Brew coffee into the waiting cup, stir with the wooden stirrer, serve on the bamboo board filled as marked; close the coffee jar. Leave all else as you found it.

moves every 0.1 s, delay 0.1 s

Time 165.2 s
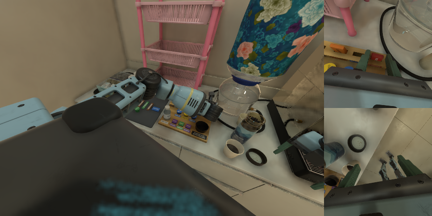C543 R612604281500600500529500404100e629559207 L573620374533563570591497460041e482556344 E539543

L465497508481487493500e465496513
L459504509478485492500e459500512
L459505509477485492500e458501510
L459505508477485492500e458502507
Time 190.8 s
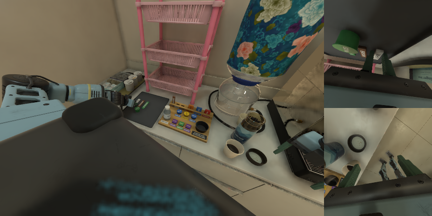C543 R612604281500600500529500404100e629559207 L449637406528571565409500540022e389556325 E539543

hold
L500500500500500500497
hold
L500499500
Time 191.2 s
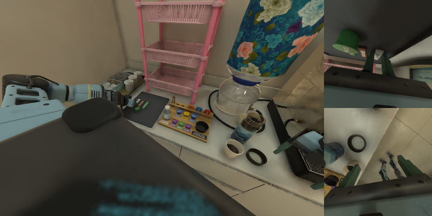C543 R612604281500600500529500404100e629559207 L449637406528571565409500540019e389556325 E539543

L500491500
L501481500500499499500
L506474500499495496500
L513472500497489493500
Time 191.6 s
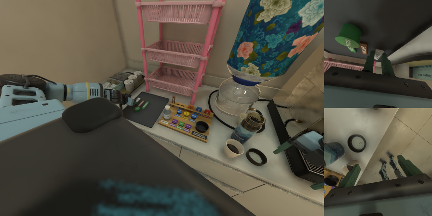C543 R612604281500600500529500404100e629559207 L450632406528571565408501539019e387554323 E539543

L521476500496482489500
L527480500495477485500
L529482500494475484500
L528483499494474484500
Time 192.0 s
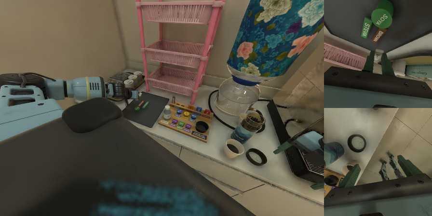C543 R612604281500600500529500404100e629559207 L459621406522571567403521510019e391555327 E539543

L529482499495474484500e519498518
L529482499495475483500e521498518
L529481499495474483500
L528486497494474484500
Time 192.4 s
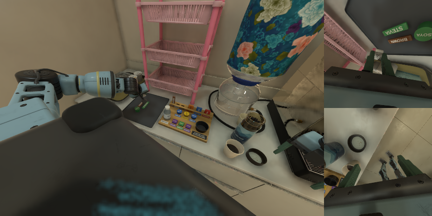C543 R612604281500600500529500404100e629559207 L472613405514572568415544471019e400555335 E539543

L529484499494475484500
L529484499494475483500
L529484498494474483500
L529485497494474484500
